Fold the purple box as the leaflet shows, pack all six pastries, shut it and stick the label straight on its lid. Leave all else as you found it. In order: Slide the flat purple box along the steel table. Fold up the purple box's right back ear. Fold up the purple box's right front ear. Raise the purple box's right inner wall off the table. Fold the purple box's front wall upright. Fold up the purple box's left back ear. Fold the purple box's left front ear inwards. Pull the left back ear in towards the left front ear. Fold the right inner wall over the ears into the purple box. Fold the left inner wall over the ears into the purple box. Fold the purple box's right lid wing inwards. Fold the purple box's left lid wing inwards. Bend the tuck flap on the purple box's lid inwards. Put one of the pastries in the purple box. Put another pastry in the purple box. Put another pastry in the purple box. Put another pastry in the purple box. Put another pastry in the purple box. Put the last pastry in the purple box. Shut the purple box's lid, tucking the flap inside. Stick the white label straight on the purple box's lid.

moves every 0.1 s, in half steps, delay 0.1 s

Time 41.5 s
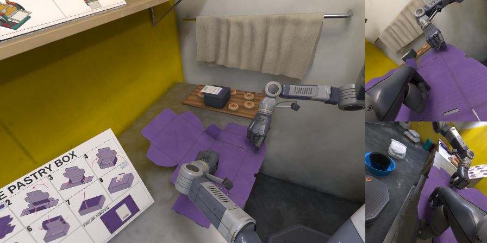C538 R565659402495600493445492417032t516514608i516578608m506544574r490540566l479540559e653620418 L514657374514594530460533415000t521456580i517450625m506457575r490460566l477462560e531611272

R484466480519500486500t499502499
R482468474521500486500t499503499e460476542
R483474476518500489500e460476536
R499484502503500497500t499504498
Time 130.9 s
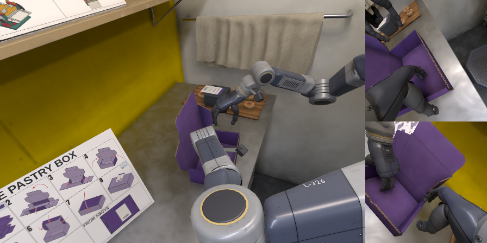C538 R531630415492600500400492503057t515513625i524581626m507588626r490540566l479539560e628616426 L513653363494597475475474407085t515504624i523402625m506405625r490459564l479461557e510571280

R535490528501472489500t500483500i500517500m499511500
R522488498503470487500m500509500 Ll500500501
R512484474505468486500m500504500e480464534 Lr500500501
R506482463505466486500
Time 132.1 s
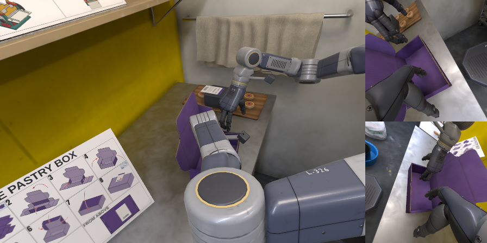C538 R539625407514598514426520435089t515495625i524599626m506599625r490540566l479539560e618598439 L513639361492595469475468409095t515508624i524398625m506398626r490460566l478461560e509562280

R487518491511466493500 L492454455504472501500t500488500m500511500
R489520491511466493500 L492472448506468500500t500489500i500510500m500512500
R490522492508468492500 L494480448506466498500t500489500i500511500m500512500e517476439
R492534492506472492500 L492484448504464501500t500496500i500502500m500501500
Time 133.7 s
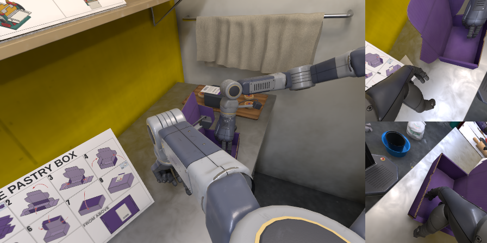C538 R534653403513595528460530414088t515495625i524598626m507597625r490540566l479539560e608601433 L486620332523592469553461424052t515487624i524419626m506419625r490460566l479461560e516545257

Le497494511
Rm500503500
Rm499504501 L501500502500500500500
hold
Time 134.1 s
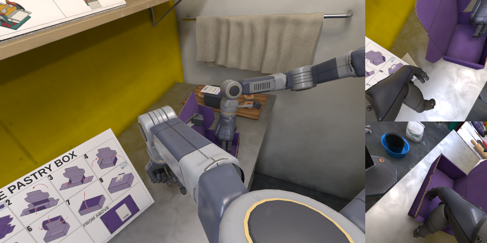C538 R534653403512596525460528413087t515494625i524598625m507596625r490540566l479539560e609602433 L483619333525591468554459426052t515487624i524419626m506419625r490460566l479461560e514545260

Rt500501499m499505501 L499500502e498524494
Ri499502500 Le497550488
Rm500506501 Le497562488
Ri498503500m500507501 Le499560490
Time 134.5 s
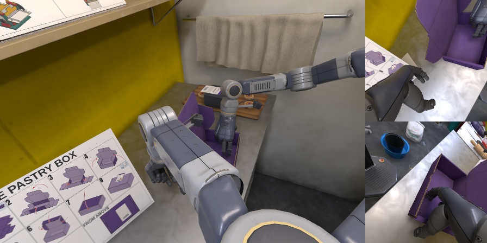C538 R534653403512596525460528413086t515496624i524597625m506596625r490540566l479539560e609602433 L483619333525591468554459426052t515487624i524419626m506419625r490460566l479461560e514550259

Rt500499500 Le499552496
Rt500500501i498503500m499508501
hold
Ri498503500
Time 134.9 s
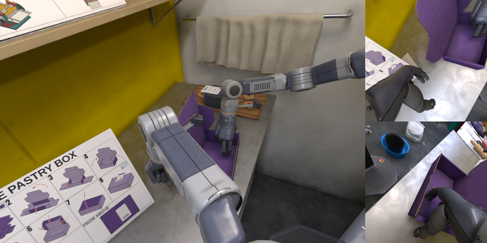C538 R534653403512596525460528413087t515495624i524598625m506597625r490540566l479539560e609603433 L483619333525591468554460426052t515487624i524419626m506419625r490460566l479461560e514560258

Rm500508501
Ri498503500m500509501
L502500508
L509498525
Ri498504499 L517496539498500499500
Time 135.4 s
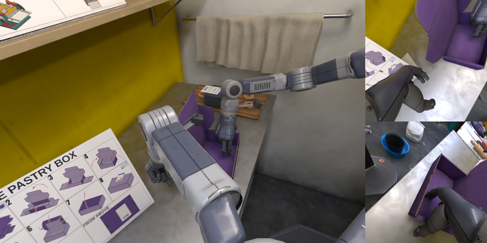C538 R534653404511596525460528413087t515496625i524598626m506597625r490540566l479539560e609603433 L483619333525591468554459426052t515487624i524419626m506419625r490460566l479461560e514560258

Rm500509501 L523496537
Ri498504498 L528498527
Rm500510501 L532500512
Rm500510500 L537500506499502498500
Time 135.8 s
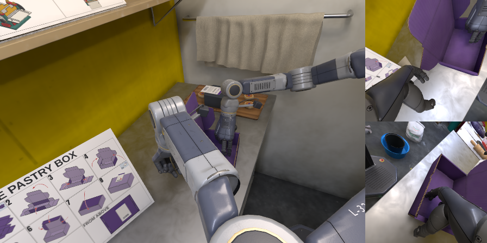C538 R534653404511596525460528413087t515496625i524598626m506597625r490540566l479539560e609603433 L488618340525591467555458427051t515487624i523421626m506419625r490460566l479461560e512560263

L540500510
R506530507m500512500 L541500520i502497500
Rm500512500 L538498527
Ri500505499 L535498530e493492521
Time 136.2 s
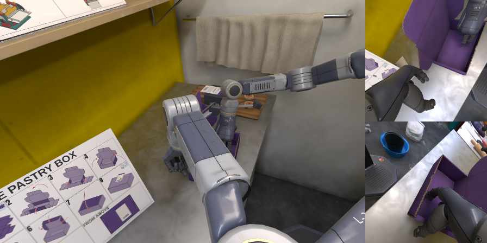C538 R534653403511596526459528413087t515495625i523598625m506597625r490540566l479539560e609603433 L496618340526591467555458427051t515487624i522422626m506419625r490460566l479461560e512560262

L527498532498502501500i502497499e492490525
Rm501511501 L521498530e494492522
L513500517
hold
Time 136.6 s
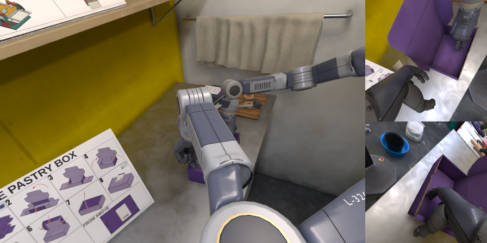C538 R534653404511596526459528413088t515495625i523599625m506599625r490540566l479539560e609602433 L502618346525591467554458427052t515487624i525419625m506419625r490460566l479461560e511558267

Rm500511501 Li500499500
Ri500503499
L499504502502504501500
L498518507510514506500i500500501
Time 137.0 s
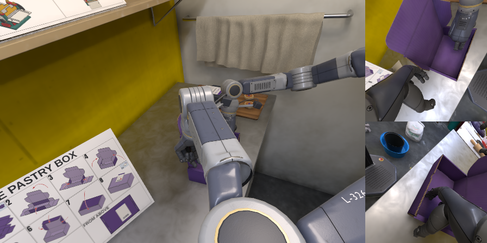C538 R534653404511596526459528413088t515495625i523599625m507598625r490540566l479539560e609602433 L503618347525591467554458427053t515487624i525419625m506419625r490460566l479461560e511558267

L498532509519522509500i499500501
Ri500503500m500512501 L498536509522524513500
L498536509522524513500
L500536515522518513500
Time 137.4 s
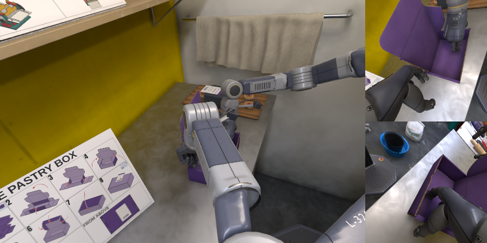C538 R534653404511596526459528413088t515495625i524599625m507598625r490540566l479539560e609602433 L502623349515596475546471416052t515487624i523419626m506419625r490460566l479461560e513564261

L502532522522506513500i501500500
Rm499512501 L507524531522492513500e509528489
L510520537520480513500
L509516539517474510500
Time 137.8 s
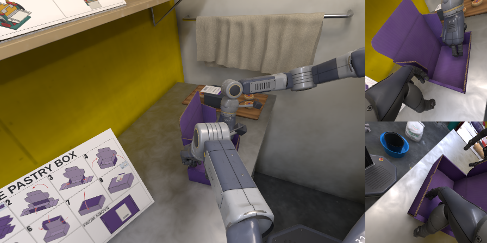C538 R534653404511596526459528413088t515495625i524599626m507598625r490540566l479539560e609602433 L502630353504600492544491410052t515487624i524420626m506420625r490460566l479461560e516573256

Rm499513501 L509514541512470507500
L507512540508468506500
L505512540506466507500m502498500
Rm499513500 L502512539506466507500
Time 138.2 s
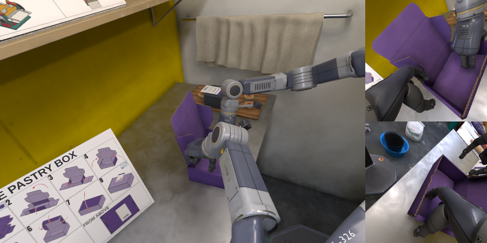C538 R534653404511596526459528413088t515495625i523598626m506598625r490540566l479539560e609602433 L504633363497600503565504424052t515487624i524419626m505421625r490460566l479461560e516581261

L498510538506468507500
Rm499514500 L489510534504476505500e494514547
Ri501503499 L481510530501486504500
L478508527501490504500m500497501
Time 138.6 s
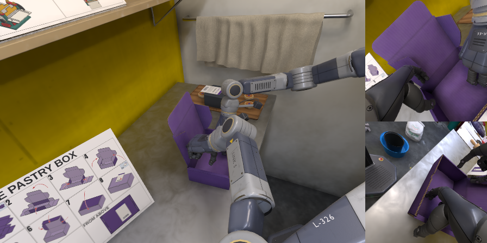C538 R534653404511596526459528413089t515495625i523599625m506599625r490540566l479539560e609602433 L503635370492599507579510439051t515487624i524419626m507421625r490460566l479461560e516587272

L479508522501492504500
L485506514501496502500m500494501
Lm501492501
Lm501490501
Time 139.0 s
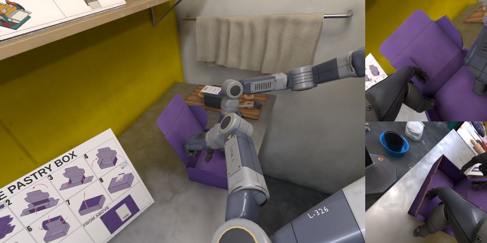C538 R534653404510596526459528413089t515495625i523600625m506599625r490540566l479539560e609602433 L500636374489599508581513443050t515487624i524419626m506424625r490460566l479461560e515589277

Ri501500500
Rm500512501 Lm501491501
Ri500499500 L500500494
L512492476497500497500m500491501
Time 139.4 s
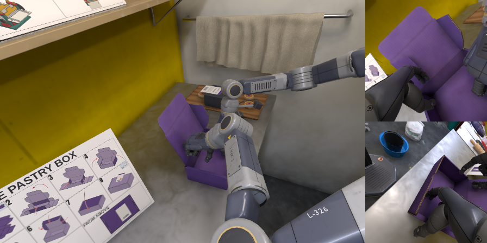C538 R533653404510596526459528413090t515495625i524601625m506599625r490540566l479539560e609602433 L500636374489599508581513443051t515487624i524419626m507421625r490460566l479461560e515589277

Ri500498501m500512501 L526482458496500495500m500492500e501490465
L533476445496502495500e504486453
Ri500498501 L531478438497504497500m499498500e509486444
Ri500497501m500512501 L517486425495510495500m499501500
